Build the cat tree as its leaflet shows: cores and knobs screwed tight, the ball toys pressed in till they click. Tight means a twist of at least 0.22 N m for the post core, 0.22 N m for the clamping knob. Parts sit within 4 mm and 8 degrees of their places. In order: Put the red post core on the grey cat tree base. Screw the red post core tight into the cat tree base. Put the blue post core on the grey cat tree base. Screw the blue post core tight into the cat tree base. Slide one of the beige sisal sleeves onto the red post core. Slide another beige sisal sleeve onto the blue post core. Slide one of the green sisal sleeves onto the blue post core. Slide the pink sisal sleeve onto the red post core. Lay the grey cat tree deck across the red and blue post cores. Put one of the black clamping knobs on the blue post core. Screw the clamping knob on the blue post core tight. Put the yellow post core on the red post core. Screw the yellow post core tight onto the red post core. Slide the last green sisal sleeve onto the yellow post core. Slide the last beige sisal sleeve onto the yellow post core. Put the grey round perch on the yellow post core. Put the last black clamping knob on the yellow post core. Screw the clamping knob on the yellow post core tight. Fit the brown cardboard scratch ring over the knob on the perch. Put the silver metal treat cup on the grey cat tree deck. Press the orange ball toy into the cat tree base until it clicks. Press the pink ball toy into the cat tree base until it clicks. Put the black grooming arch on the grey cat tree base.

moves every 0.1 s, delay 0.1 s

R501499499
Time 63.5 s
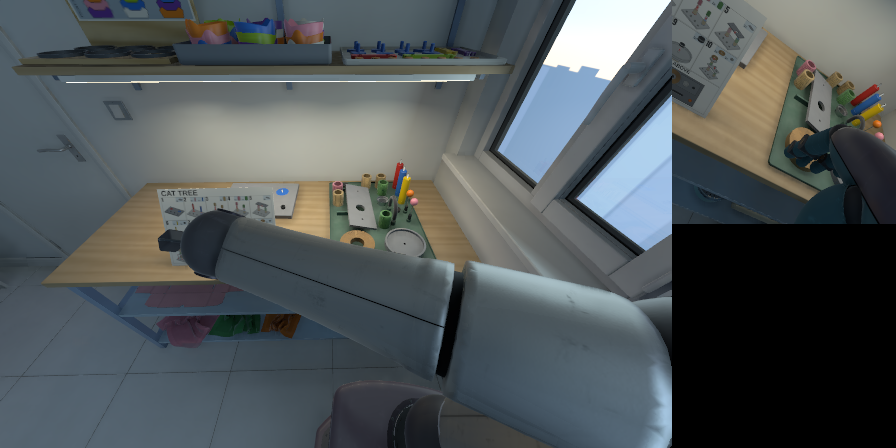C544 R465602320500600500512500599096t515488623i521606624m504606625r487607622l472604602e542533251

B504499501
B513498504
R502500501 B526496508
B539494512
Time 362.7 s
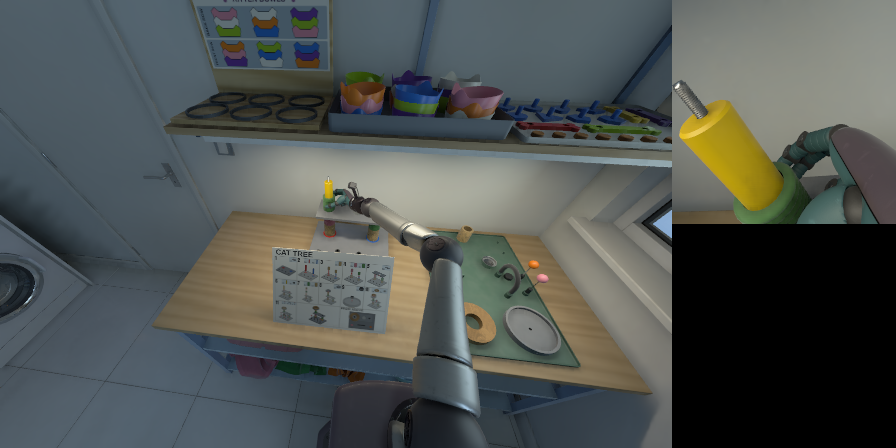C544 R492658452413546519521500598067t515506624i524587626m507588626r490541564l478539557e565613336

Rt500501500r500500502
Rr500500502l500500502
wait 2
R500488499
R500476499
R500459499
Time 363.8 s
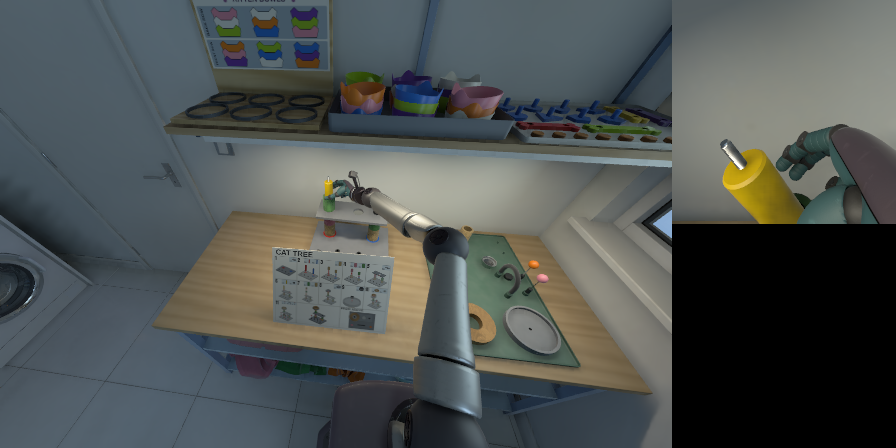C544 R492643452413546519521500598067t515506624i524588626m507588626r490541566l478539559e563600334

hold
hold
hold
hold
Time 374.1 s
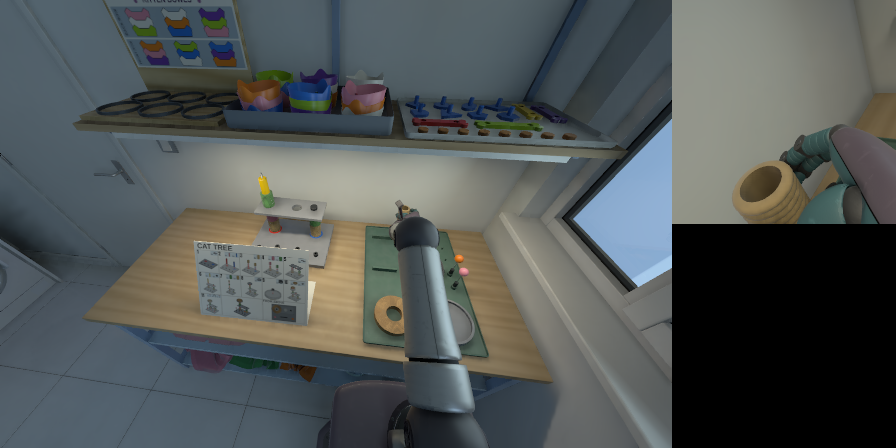C544 R579675451486551585598493520044t514518624i524577625m506576625r490543556l478542551e544594335

R447438493495481500500
R446439493497477502500i499490499
R447441493499474504500
R448443494502471506500
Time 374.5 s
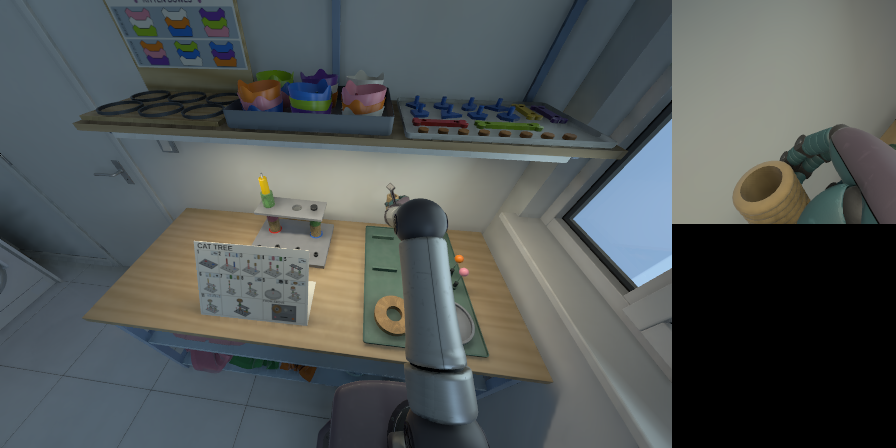C544 R559654448468557576591495542044t515518624i524577625m506576625r490543556l478542551e544573325

R451447494505470508500
R455450495507469510500
R458452496508469511500t501520496
R461453497510469512500
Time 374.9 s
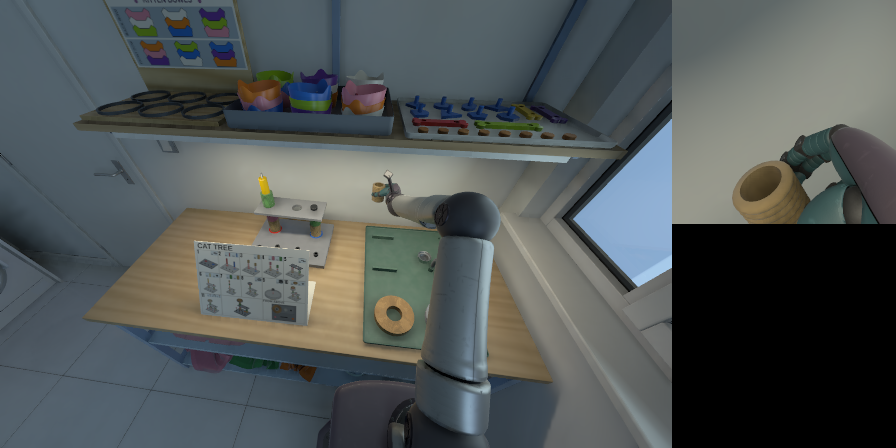C544 R542639446441551563573500568044t514518624i524577625m506576625r490543556l478542551e567570319

R464453498511469512500
R465452498512468513500
R467451499513468514500t502519497i499491499m500490498
R473458499511472513500
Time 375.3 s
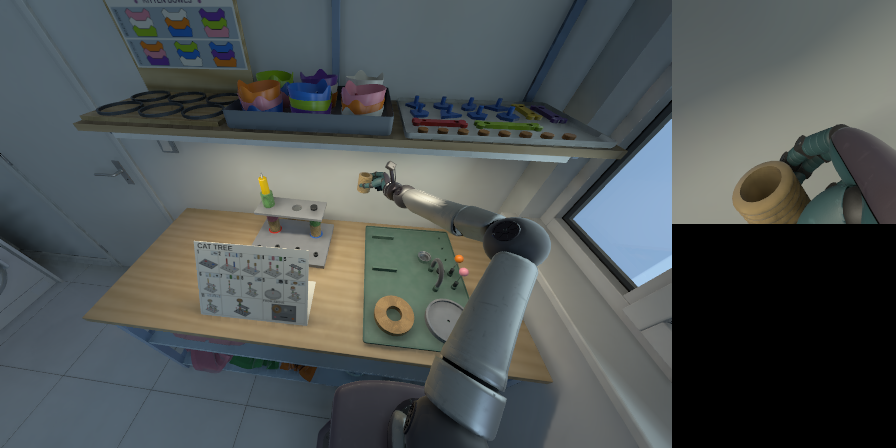C544 R528627445420539546550500587044t514518624i524576625m506576625r490543556l478542551e585584317

R481468499509478511500m500491498
R490480499506486508500
Rt501518497i499492499
Rt501517497m500492498
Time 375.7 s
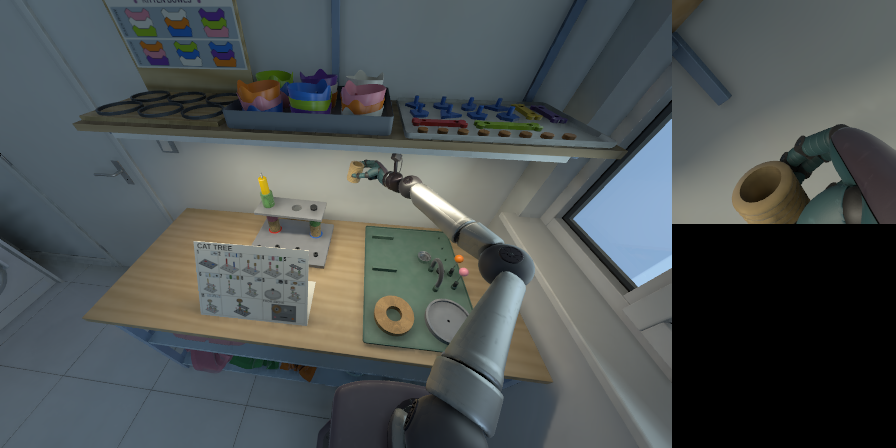C544 R519615444406525525524495597044t514517624i523576626m506576625r490543556l478542551e591606321

hold
hold
hold
B500503500
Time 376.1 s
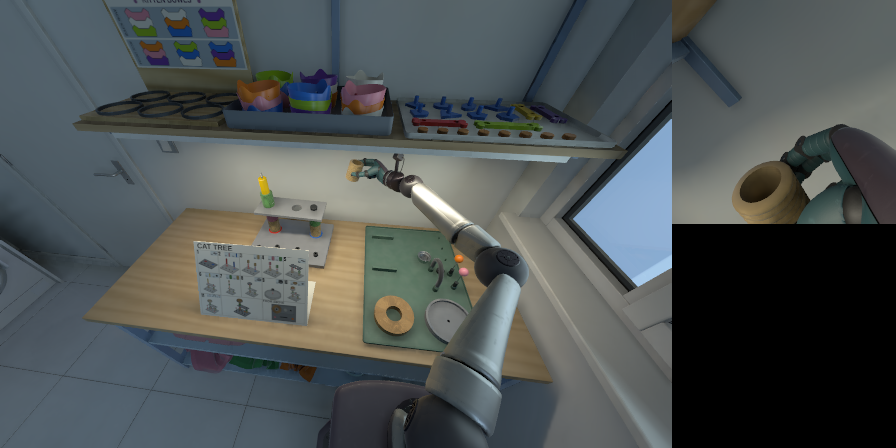C544 R519614444406523524523494597045t514517624i523577626m506576625r490543556l478542551e591607321

B500511500
B500523500
B501535500
B501546500
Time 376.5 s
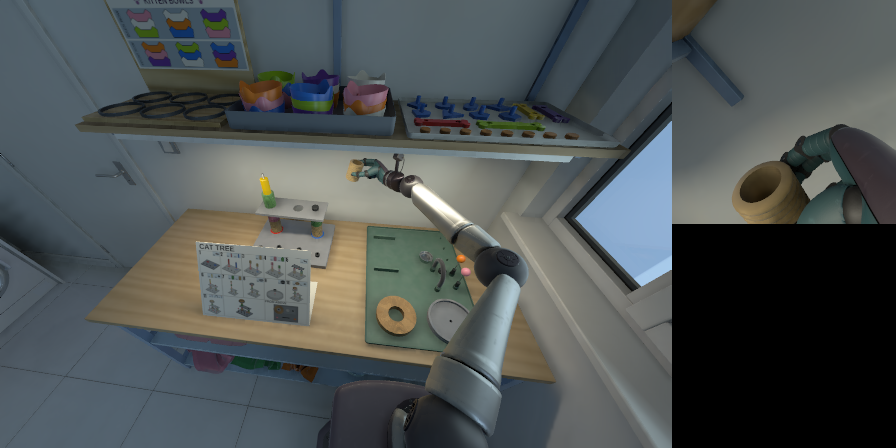C544 R518614444406523524523494597045t514517624i523577626m506576625r490543556l478542551e588608322

B501555501
B501562501
R499499498 B502566500
B502567500
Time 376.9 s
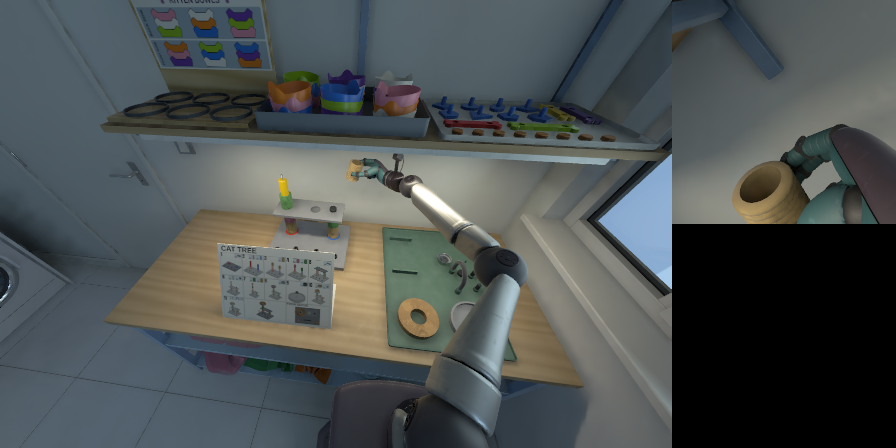C544 R519614444406523524523494597045t514517624i523577626m506576625r490543556l478542551e588608322

B502566500
B501562500
B501556500
B501548500
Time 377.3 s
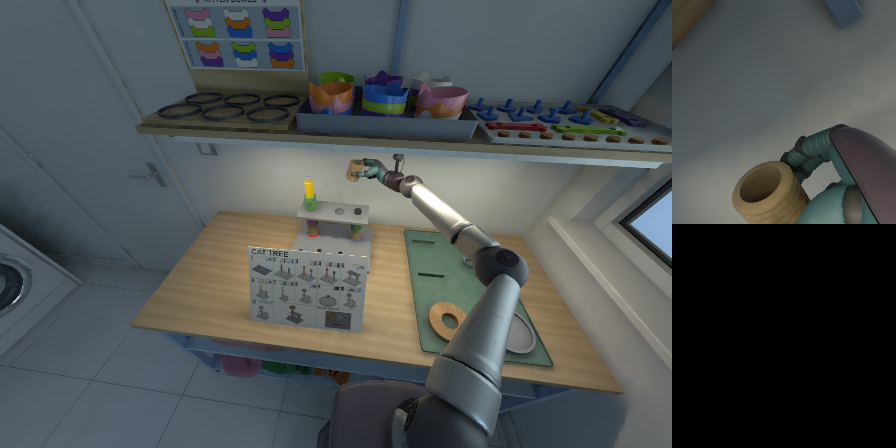C544 R519614444406523524523494597045t514517624i523577626m506576625r490543556l478542551e592607321

B501539500
B500528500
B500515500
hold
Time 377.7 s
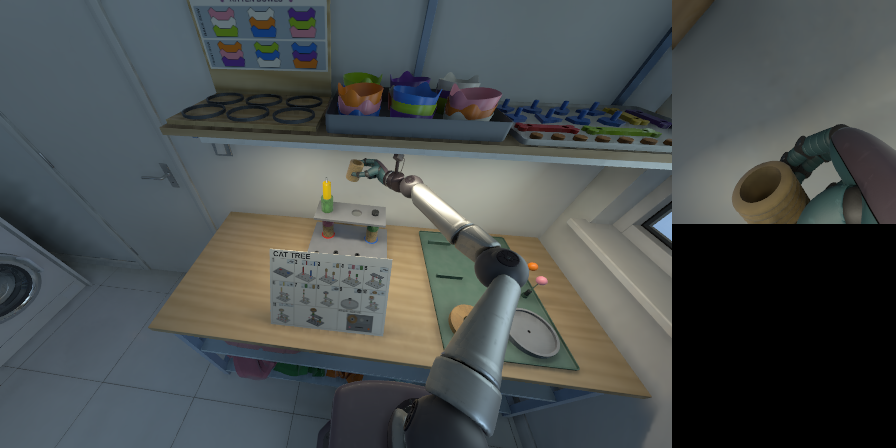C544 R519614444406523524523494597045t514517624i523577626m506576625r490543556l478542551e592607321

hold
hold
hold
hold
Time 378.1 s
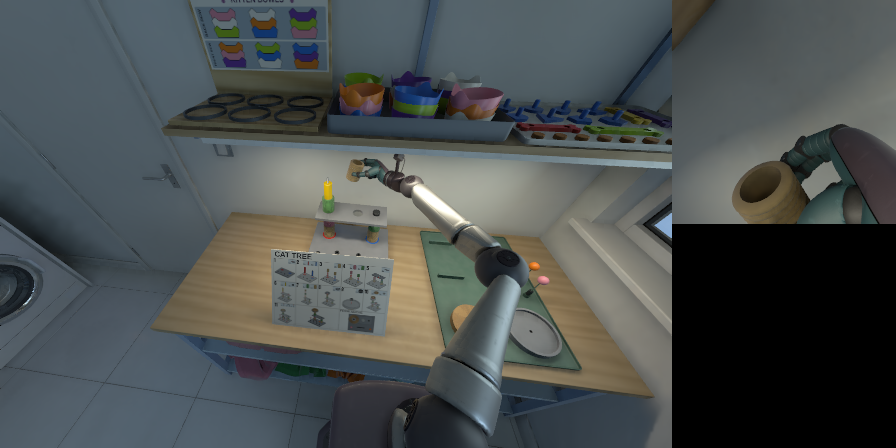C544 R519614444406523524523494597045t514517624i523577626m506576625r490543556l478542551e591608321

hold
hold
hold
R490499500
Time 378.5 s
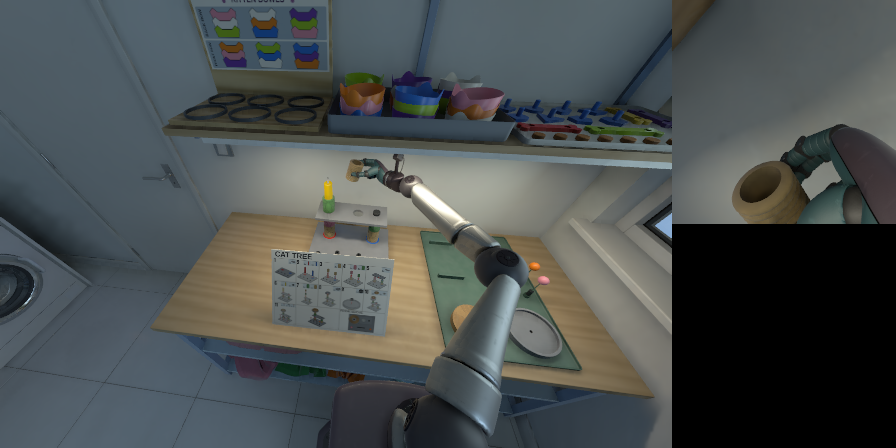C544 R519614444406523524523494597045t514517624i523577626m506576625r490543556l478542551e592608321

R479499502
R463499505
R452499507499499500500
R447499508
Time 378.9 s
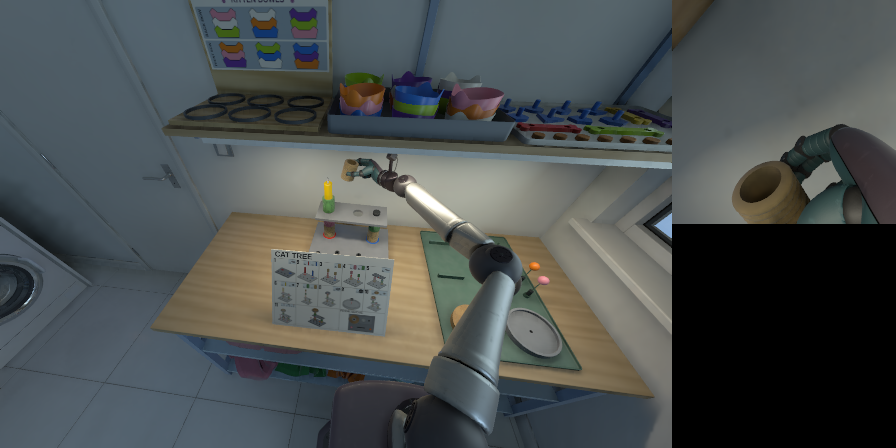C544 R510614446406523523523494597045t514517624i523577626m506576625r490543556l478542551e587606325

R447500508498499498500
R456504506498500493500
R466508504497500487500
R478510502496501483500
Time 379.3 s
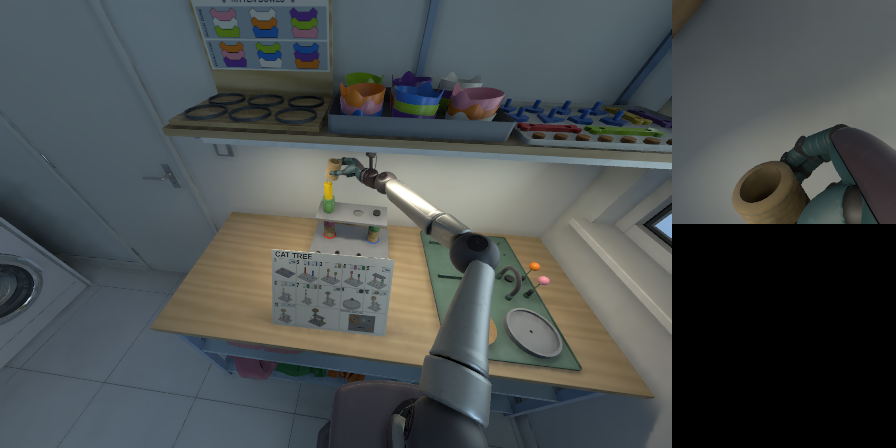C544 R495616448407529522522495598045t514517624i523577626m506576625r490543556l478542551e576601329

R486511501496501482500
R494507501497501486500
hold
hold
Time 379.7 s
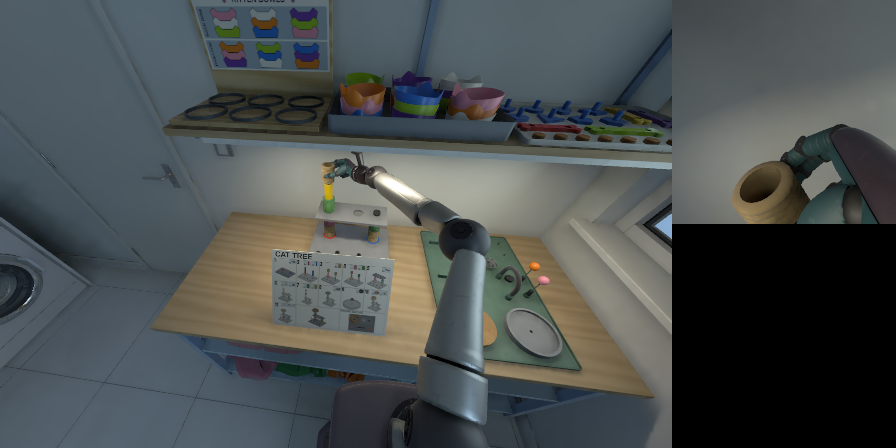C544 R492620449413544521522496598045t514517624i523577626m506576625r490543556l478542551e568592330

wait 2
R500499498
hold
R500503498
R501506499501500501500
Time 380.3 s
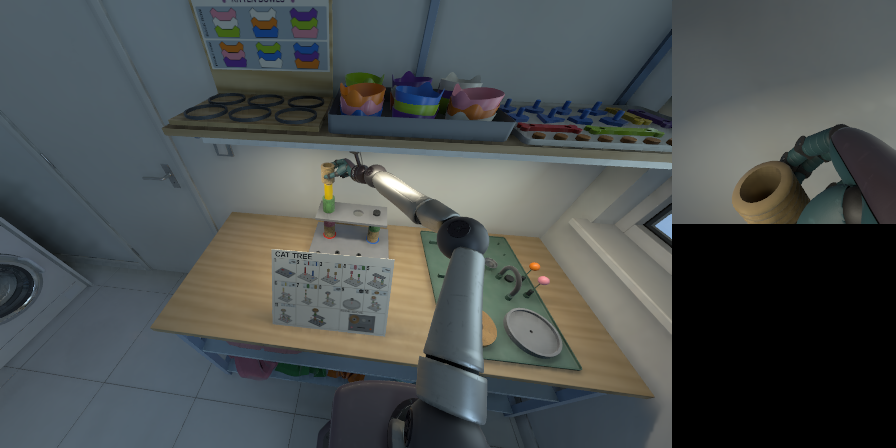C544 R492620449413545521522496598045t514517624i523577626m506576625r490543556l478542551e567592330

R501510499
R501510499
R501507499
hold
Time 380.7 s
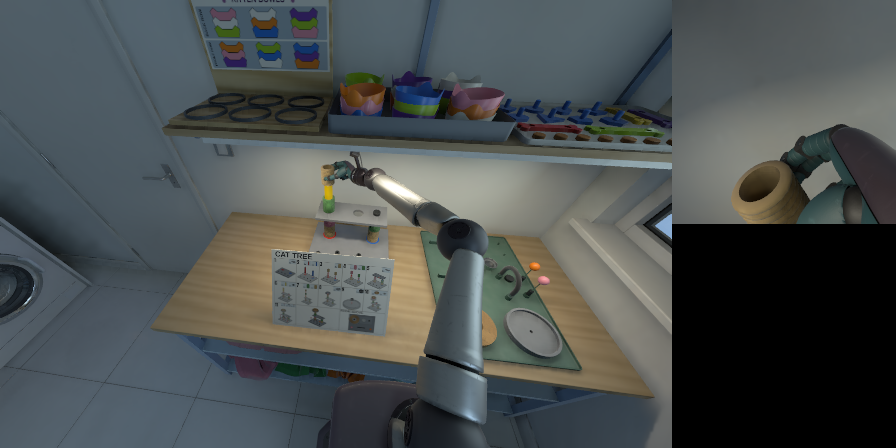C544 R492623449413544522522495597045t515517624i523577626m507576625r490543556l478542551e568594331

hold
hold
R501506498
R501508498
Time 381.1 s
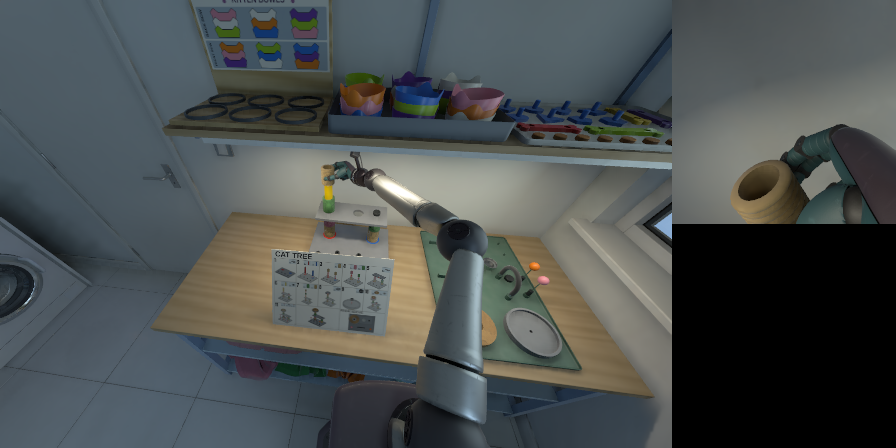C544 R492623450413544522522495597045t516517624i524577626m507576625r490543556l478542551e568594331

R501508498
Rt501519496i500491498m499491498
Rt502522495i500490498m499489497
R501499498t502525495i500489498m499488497
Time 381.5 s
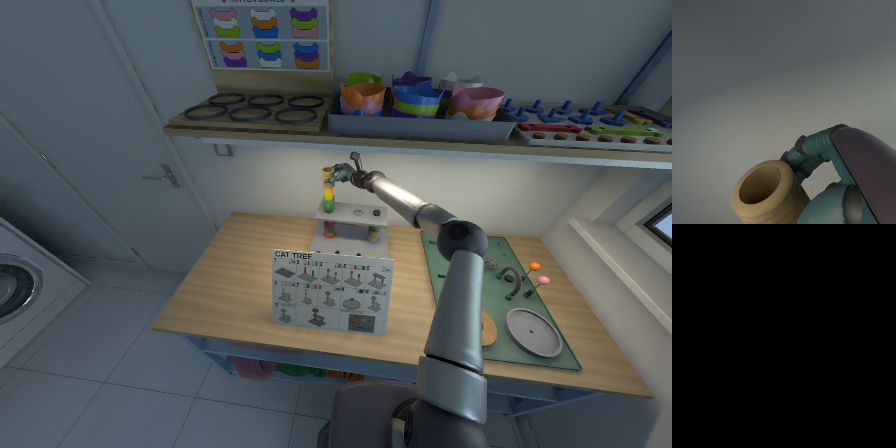C544 R492625449413544521522495598047t514515624i524577625m506577626r490543556l478542551e569595331

Rt502529494i499487498m500487497
Rt502531492i499486497m500485496
Rt503532492
hold
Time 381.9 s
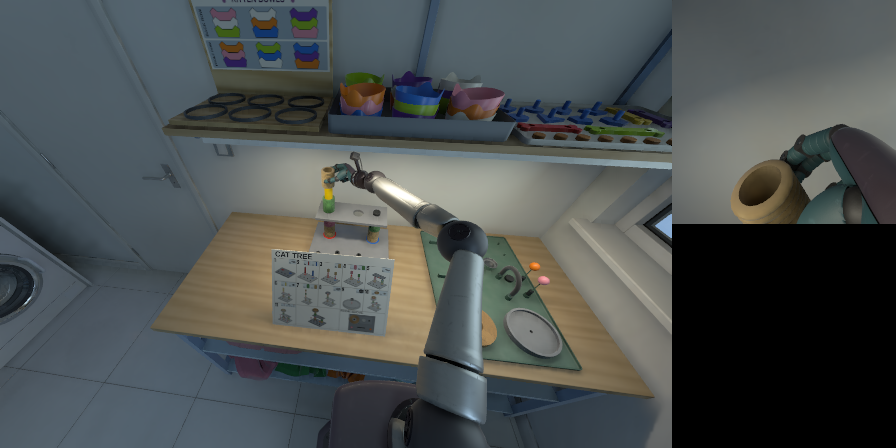C544 R492625449413544521522495598048t514515624i524578625m507577626r490543556l478542551e569595331

R502499498
Rt503531492m499485496
hold
Rt503530493i499486498
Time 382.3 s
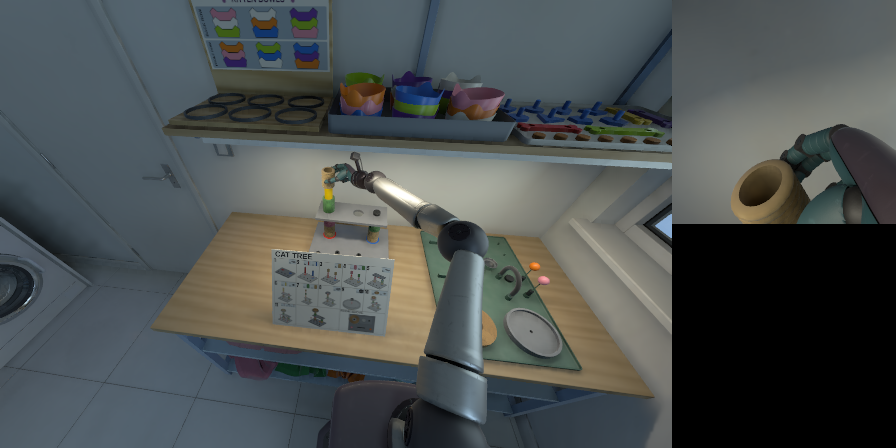C544 R492625449413544521522495598048t514515624i524578625m506578626r490543556l478542551e569595330

hold
hold
R501507498t503529493i499487498m499486496
R501516498
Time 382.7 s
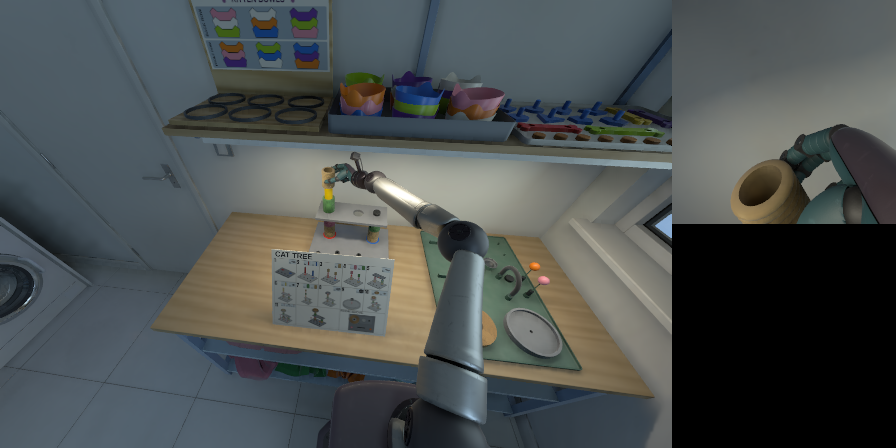C544 R493625449413544521522495598049t515514624i524578625m506577626r490543556l478542551e569595331

R501527499t502528494
R501533499
R501532499
R501527499
